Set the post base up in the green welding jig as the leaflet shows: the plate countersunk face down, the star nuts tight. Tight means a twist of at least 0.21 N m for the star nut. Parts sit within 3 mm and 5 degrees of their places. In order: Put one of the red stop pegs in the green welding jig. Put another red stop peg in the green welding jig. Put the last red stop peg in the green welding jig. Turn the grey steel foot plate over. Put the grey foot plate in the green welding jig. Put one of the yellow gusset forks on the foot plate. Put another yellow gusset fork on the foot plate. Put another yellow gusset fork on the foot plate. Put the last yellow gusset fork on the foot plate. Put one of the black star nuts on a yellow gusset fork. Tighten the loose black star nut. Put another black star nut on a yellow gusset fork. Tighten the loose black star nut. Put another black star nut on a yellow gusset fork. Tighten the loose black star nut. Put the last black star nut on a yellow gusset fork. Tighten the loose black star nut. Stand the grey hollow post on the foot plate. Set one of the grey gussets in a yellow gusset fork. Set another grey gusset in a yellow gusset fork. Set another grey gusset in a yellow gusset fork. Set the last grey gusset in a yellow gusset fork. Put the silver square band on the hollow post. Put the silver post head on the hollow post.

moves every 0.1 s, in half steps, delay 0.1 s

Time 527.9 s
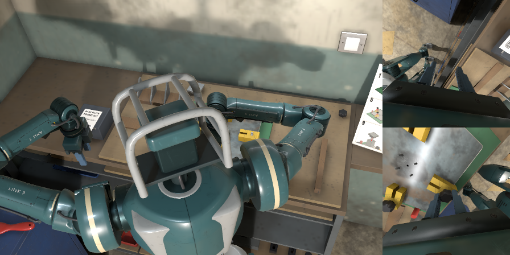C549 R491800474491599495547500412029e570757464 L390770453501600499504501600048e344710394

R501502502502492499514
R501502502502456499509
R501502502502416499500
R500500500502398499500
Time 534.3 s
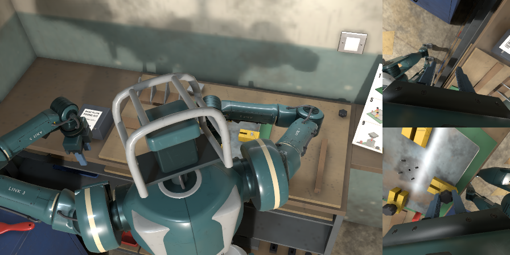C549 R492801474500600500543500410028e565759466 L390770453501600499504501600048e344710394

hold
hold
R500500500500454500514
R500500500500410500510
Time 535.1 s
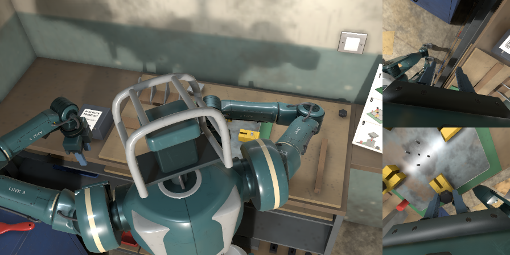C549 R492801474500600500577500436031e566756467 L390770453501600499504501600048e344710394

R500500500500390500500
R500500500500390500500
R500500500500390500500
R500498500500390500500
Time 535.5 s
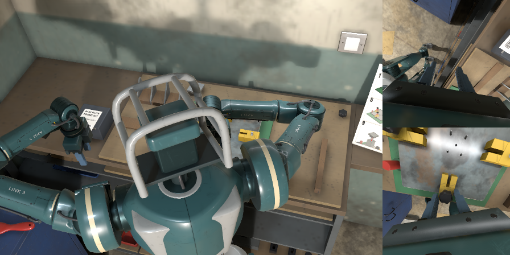C549 R492801474500600500597500523038e566754468 L390770453501600499504501600048e344710394

R500498500500390500500
R500500500499390498500e499482506
R500500500499388498500
R500500500500390500500
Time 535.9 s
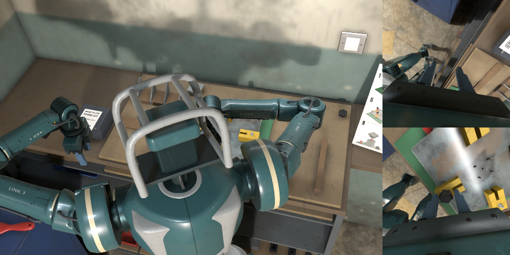C549 R492800474501600500549500587038e567751468 L390770453501600499504501600048e344710394

R500500500498390501500
R501500502498390501500
R501500502500390500500
R500500500500390500500
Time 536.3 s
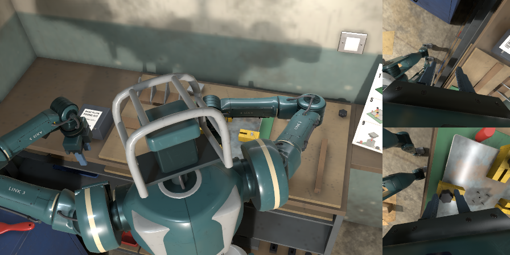C549 R492800474500600500470500595038e567749469 L390770453501600499504501600048e344710394

R499500498500390500500
R500500500500390500500e500486503
R500500500500390500500
R500500500500390500500
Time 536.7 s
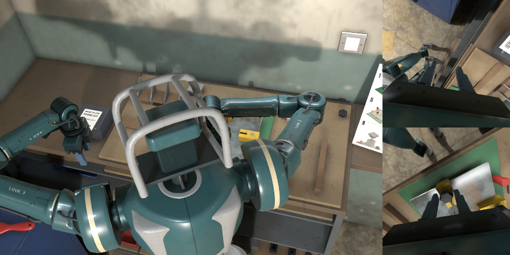C549 R492801474500600500410500543038e567747469 L390770453501600499504501600048e344710394

R500500500500388500500
R500500500499388498500
R500500500499390498500
R500500500500390500500
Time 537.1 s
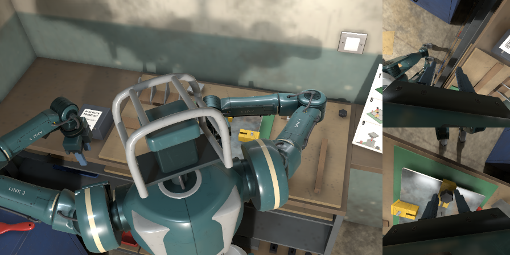C549 R492801474500600500407500463038e567745470 L390770453501600499504501600048e344710394

R500500500500390500500e501486502
R500500500500398500500
R498500501500436500500
R500500500500476500500
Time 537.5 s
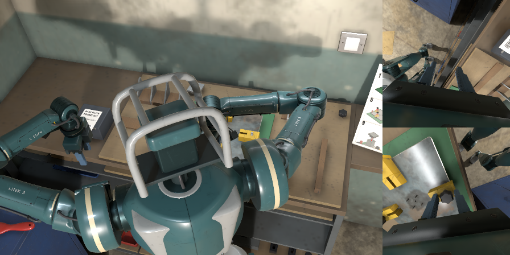C549 R492800474500600500462501408038e567743470 L390770453501600499504501600048e344710394

hold
hold
R500500500500546500481
R500500500500592500500
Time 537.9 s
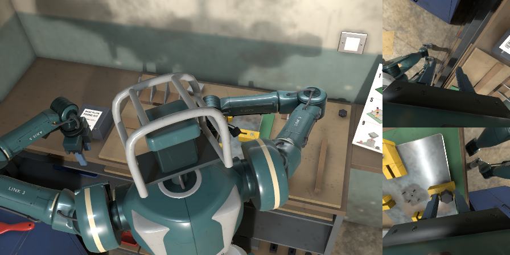C549 R492800474500600500472501404038e567743470 L390770453501600499504501600048e344710394

R500502500500610500500
R500502503500610500500
R500500503500610500500
R501500502500610500500
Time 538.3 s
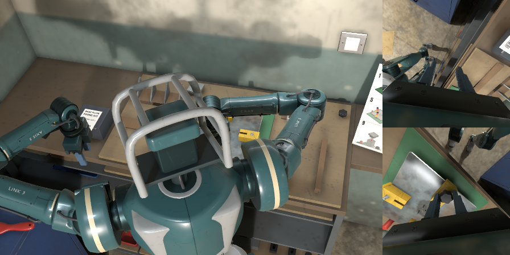C549 R492800474500600500415500448029e567745470 L390770453501600499504501600048e344710394

R501500502500612500500e502504499
R502500503500612500500
R502502503500612500500
R502502503502610499500
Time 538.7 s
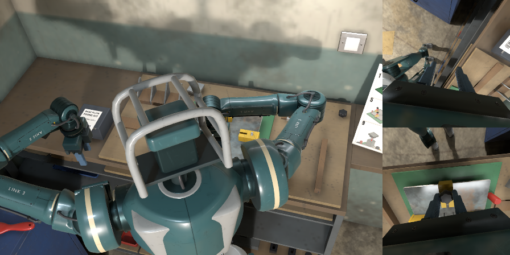C549 R492800474500600500404500527029e567747469 L390770453501600499504501600048e344710394

R502502503502610499500
R502502503500610500500
R502502503502612499500
R504500502502612499500
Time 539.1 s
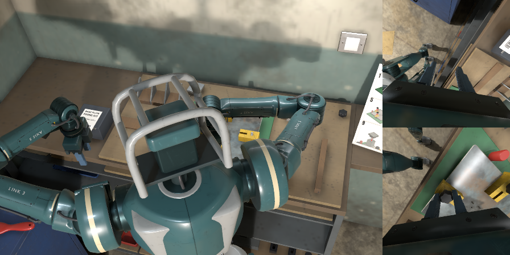C549 R492801474500600500454500589029e567749469 L390770453501600499504501600048e344710394

R504500502502610499500e502502499
R503502500502610499500
R503502500502610499500
R503502500502610499500
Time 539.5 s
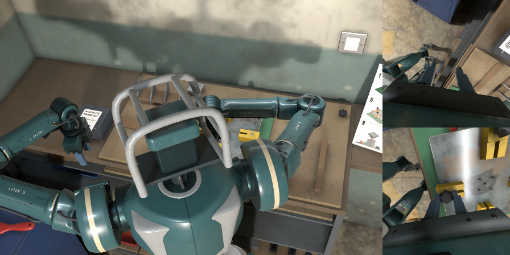C549 R492801474500600500534500594029e567751469 L390770453501600499504501600048e344710394

R503502500502612499500
R503502500502612499500
R503502500500610500500
R503502500499610498500
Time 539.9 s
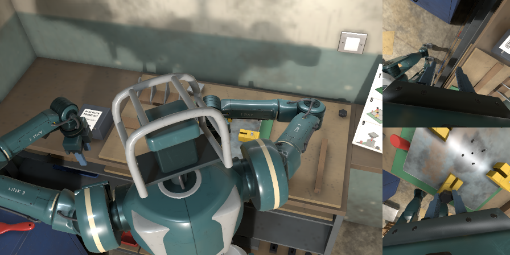C549 R492801474500600500592500539029e567753468 L390770453501600499504501600048e344710394

R503502500500610497500
R502502499502610499500
R502502499500612500500
R500502500499610498500e497508500
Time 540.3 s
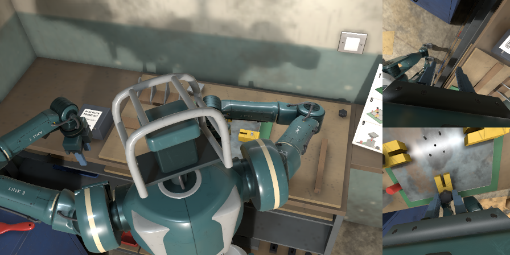C549 R492801474500600500592500460029e566757467 L390770453501600499504501600048e344710394

R500502500499610498500
R500502500500604500500
R500502500500564500500
R500502500500524500500
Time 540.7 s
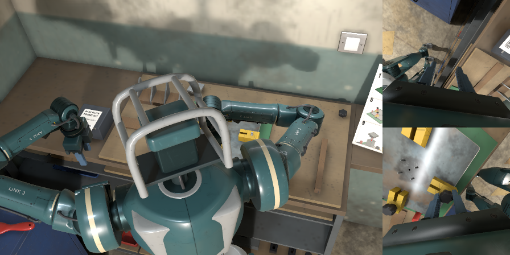C549 R492801474500600500535500406029e566759466 L390770453501600499504501600048e344710394

hold
hold
R500500500500454500515
R500500500500408500509
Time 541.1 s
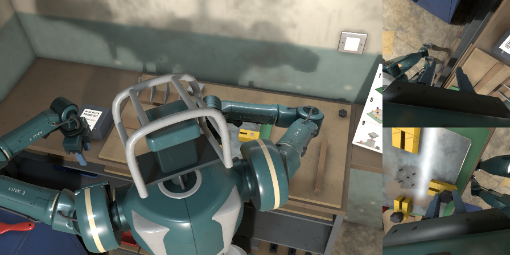C549 R492801474500600500524500403029e566759466 L390770453501600499504501600048e344710394

R500500500500390500500
R500500500500390500500
R500500500500390500500
R498500501500388500500
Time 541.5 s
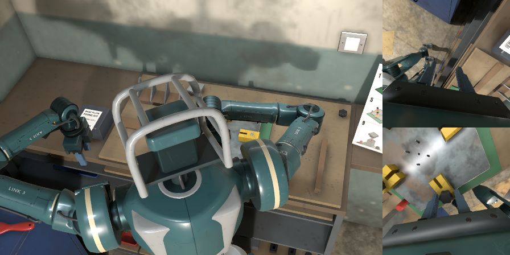C549 R492801474500600500583500445038e566757467 L390770453501600499504501600048e344710394

R500500500500388500500e501482504
R500500500500390500500
R500500500500390500500
R500500500500390500500
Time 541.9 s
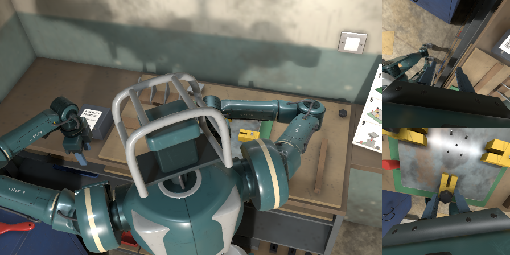C549 R492801474500600500597500524038e566754468 L390770453501600499504501600048e344710394

R500500500500390500500
R500500500500390500500
R501500502500390500500
R500500500499390498500
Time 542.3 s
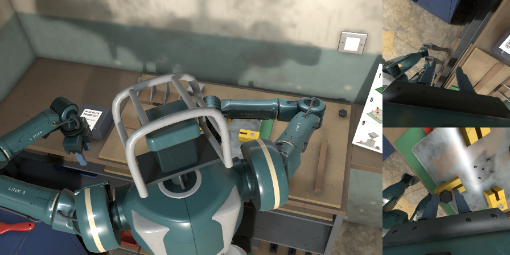C549 R492801474500600500549500587038e567752468 L390770453501600499504501600048e344710394

R500500500499390498500e501484504
R500500500500390500500
R500500500498390501500
R500500500498390501500
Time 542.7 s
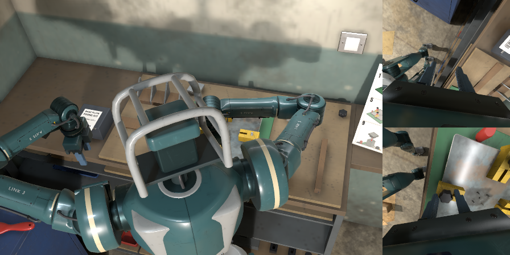C549 R492801474501600500469500595038e567749469 L390770453501600499504501600048e344710394

R501498502500388500500
R500500500500390500500
R500500500500390500500
R500500500500390500500
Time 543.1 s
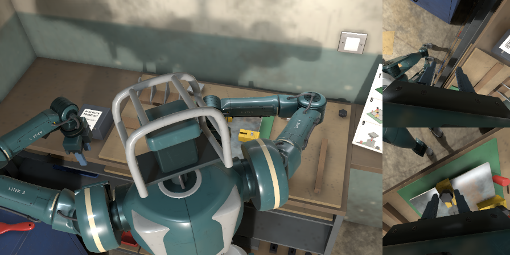C549 R492801474500600500414500551038e567747469 L390770453501600499504501600048e344710394

R500500500500390500500e500486503
R500500500500390500500
R500500500500390500500
R499500498499388498500
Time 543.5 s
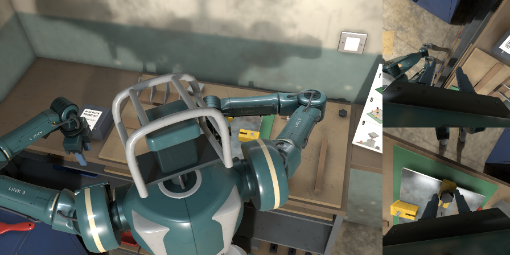C549 R492801474500600500407500463038e567745469 L390770453501600499504501600048e344710394

R500500500499388498500
R498500501500398500500
R500500500500436500500
R500500500500476500500
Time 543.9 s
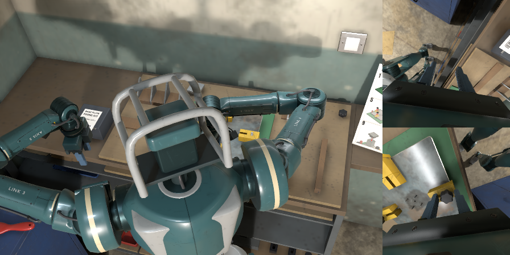C549 R492801474500600500462500407038e567744470 L390770453501600499504501600048e344710394

hold
hold
R500500500500546500481
R500500500500592500500e500500500
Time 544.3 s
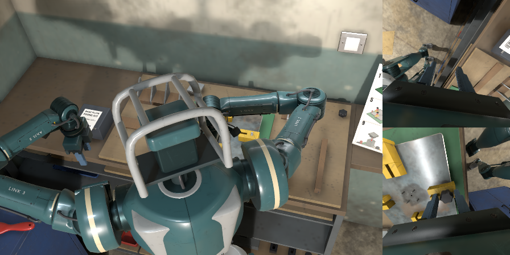C549 R492801474500600500473500404038e567744470 L390770453501600499504501600048e344710394

R500500500500610500500
R501500502502610499500
R501500502502612499500
R501500502502610499500
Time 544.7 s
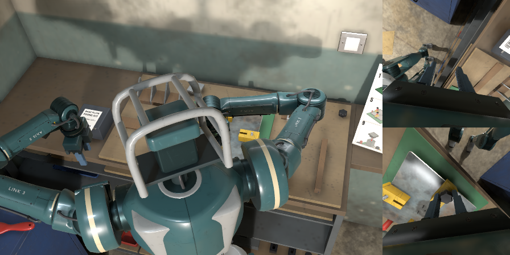C549 R492801474500600500421500439029e567745470 L390770453501600499504501600048e344710394

R501500502502610499500
R501500502502610499500
R501500502502612499500
R501500502502612499500
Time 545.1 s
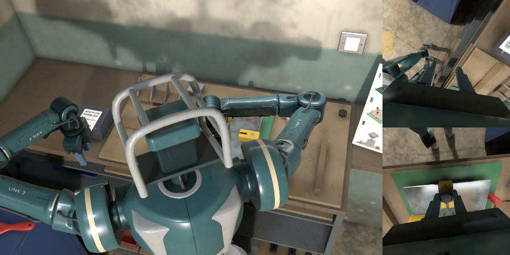C549 R492801474500600500404500526029e567747469 L390770453501600499504501600048e344710394

R501500502502610499500e500502500
R501500502502610499500
R501500502502610499500
R501500502500612500500
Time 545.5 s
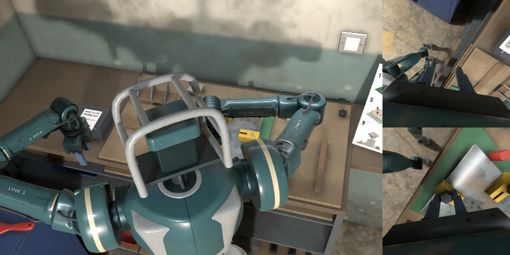C549 R492801474500600500445500583029e567748469 L390770453501600499504501600048e344710394

R501500502500612500500
R503500500500610500500
R503500500500610500500
R503500500500610500500
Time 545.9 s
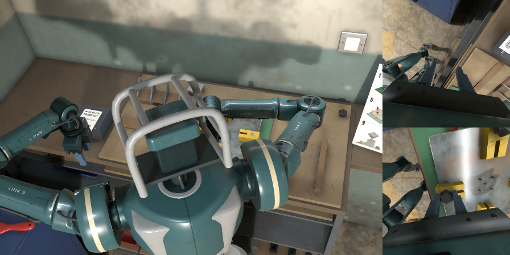C549 R492801474500600500524500597029e567751468 L390770453501600499504501600048e344710394

R501500502500612500500
R501500502500610500500
R501500502500610500500e497506500
R503500500500610500500
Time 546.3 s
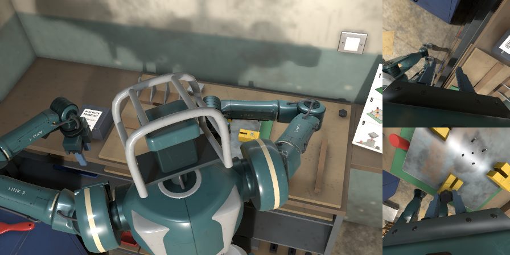C549 R492801474500600500592500540029e566754468 L390770453501600499504501600048e344710394

R503500500500610500500
R501500502500612500500
R501500502500610500500
R501500502500612500500
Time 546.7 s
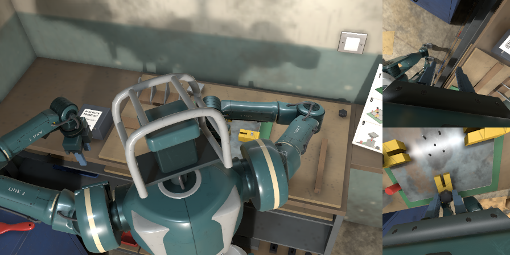C549 R492801474500600500592500460029e566756467 L390770453501600499504501600048e344710394

R501500502500612500500
R501500502500604500500
R501500502500564500500
R501500502500524500500
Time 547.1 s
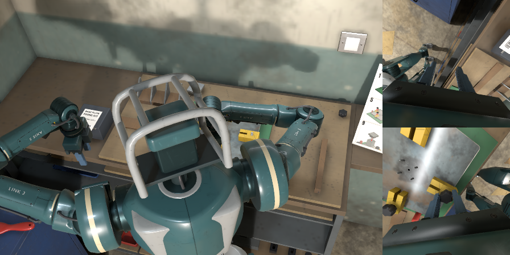C549 R492801474500600500535500406029e565760466 L390770453501600499504501600048e344710394

hold
hold
R501500502500454500515
R501500502500408500509e504480505
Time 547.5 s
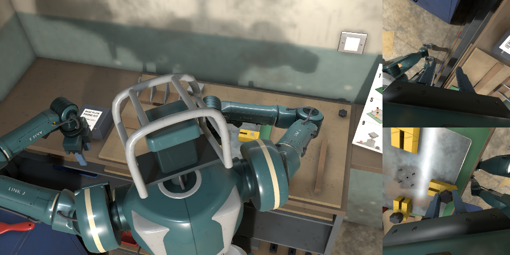C549 R492801474500600500524500403029e565760466 L390770453501600499504501600048e344710394

R500500500500390500500
R499500498500388500500
R500500497500388500500
R500500500500390500500
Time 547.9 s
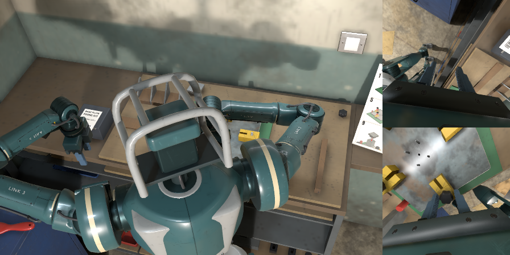C549 R492801474500600500583500445038e566757467 L390770453501600499504501600048e344710394

R500500500500390500500
R500498500500390500500
R500500500499388498500
R500500500500390500500
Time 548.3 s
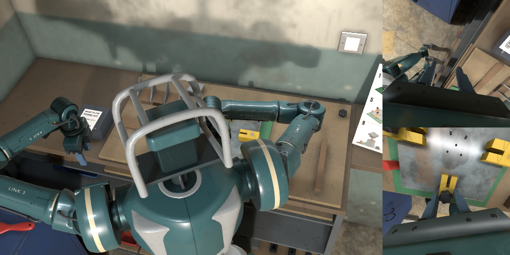C549 R492801474500600500597500523038e567754468 L390770453501600499504501600048e344710394

R500500500500390500500e501482504
R502500499500390500500
R500500500500390500500
R500500500500390500500
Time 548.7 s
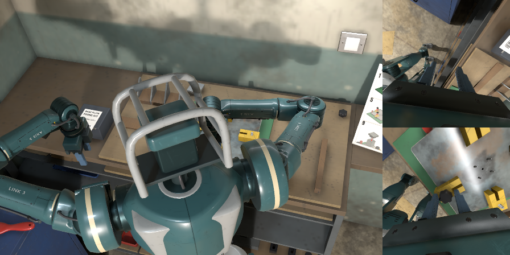C549 R492801474500600501549499587038e567751468 L390770453501600499504501600048e344710394

R500500500500388500500
R500500500499388498500
R500500500499390498500
R498500501500390500500
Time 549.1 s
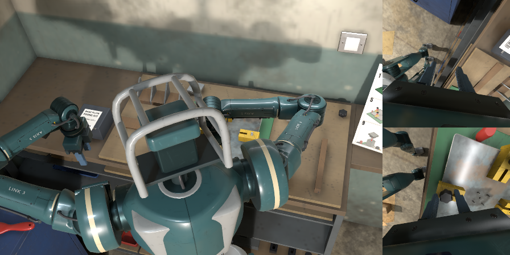C549 R492801474500600501469500595038e567749469 L390770453501600499504501600048e344710394

R501500502498390501500
R500498500500390500500e500484503
R500500500500390500500
R500500500500390500500
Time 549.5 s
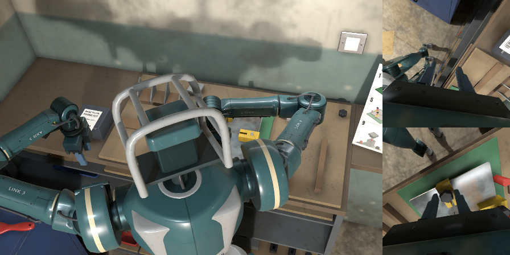C549 R492801474500600500410500543038e567747469 L390770453501600499504501600048e344710394

R500500500499390498500
R498500501499390498500
R498500501500388500500
R500500500500388500500
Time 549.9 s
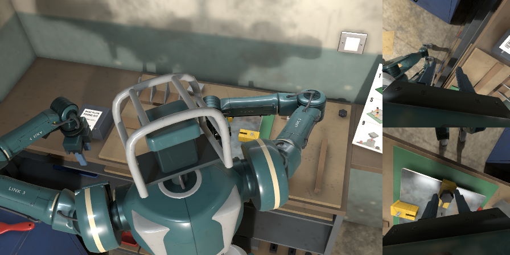C549 R492801474500600500407500463038e567745470 L390770453501600499504501600048e344710394

R502500499500390500500e501486502
R500500500500398500500
R500500500500436500500
R499500498500476500500
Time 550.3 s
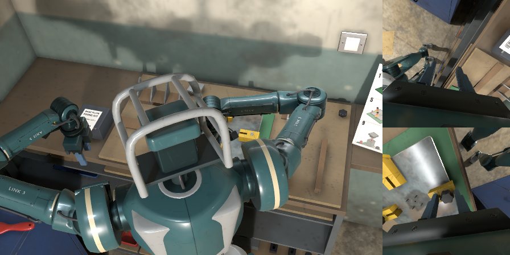C549 R492801474500600500454500411038e567743470 L390770453501600499504501600048e344710394

hold
hold
R501500502500546500481
R501500502500592500500
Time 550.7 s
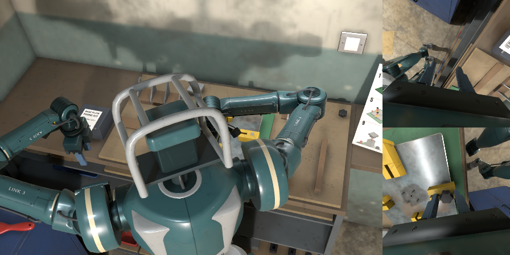C549 R492801474500600500472500404038e567743470 L390770453501600499504501600048e344710394

R500500500500610500500
R500500503500610500500
R500500503500610500500
R501500504500610500500
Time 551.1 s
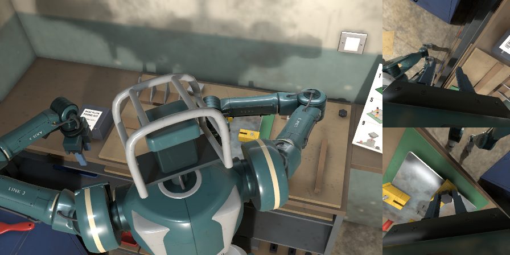C549 R492801474500600500421500439029e567745470 L390770453501600499504501600048e344710394

R501500504500612500500
R502500503502612499500e500500500
R502500503502610499500
R502500503502612499500
